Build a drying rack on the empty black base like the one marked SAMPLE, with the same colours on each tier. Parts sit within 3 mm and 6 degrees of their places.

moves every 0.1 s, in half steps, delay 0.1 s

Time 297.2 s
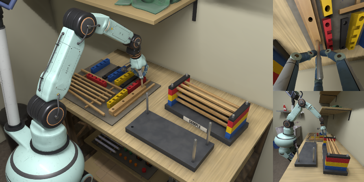C538 R502722582517597519489483598008t500488645i511506645m490505645e444612516

Rt500505498
R500496500
R500480500
R500462500
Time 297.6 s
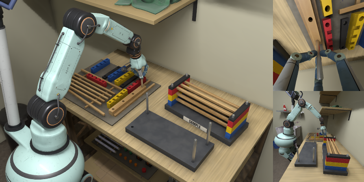C538 R502722582517597518489483598008t500488645i511506645m490505645e443612515

R500454500
R500458500
R500476500
hold
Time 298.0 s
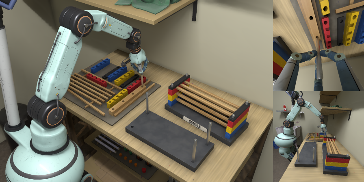C538 R502713582517597519489483598008t500488645i511506645m490505645e441609513

R500500500
hold
R498498496
R491492479500502502500
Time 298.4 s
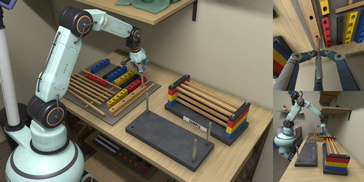C538 R502712581517597519489483598008t500488645i511506645m490505645e441609513

R484486456
R477484426500500502500
R470484407498498502500
R471486399498496502500
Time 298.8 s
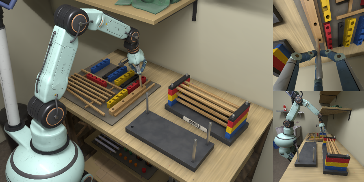C538 R498710570516597519490483598008t500488645i511506645m490505645e435603503

R475492394496494502500i494495496m506497497
R478498392496492502500
R484504391496488502500
R490510392496486501500
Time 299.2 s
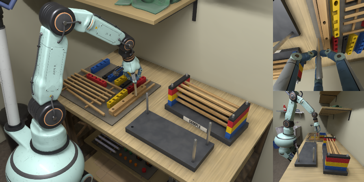C538 R492708547514597519485484597008t500488645i511506645m490505645e426597492

R496512392496484501500
R497510394496486501500
R495508394496488501500
R493508396496490501500
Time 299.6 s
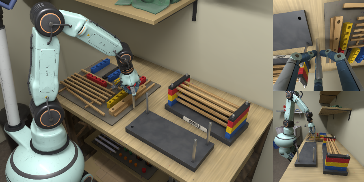C538 R491711521511598518473485595008t500488645i511506645m490505645e420594486

R492510404496494502500
R493512426496496502500
R496514452
R497512476
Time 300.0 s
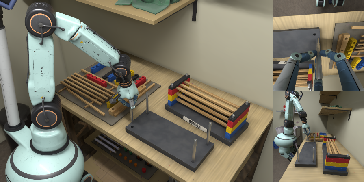C538 R489714504510598517470486594008t500488645i511506645m490505645e418594485

hold
R500500500498500500500
hold
hold
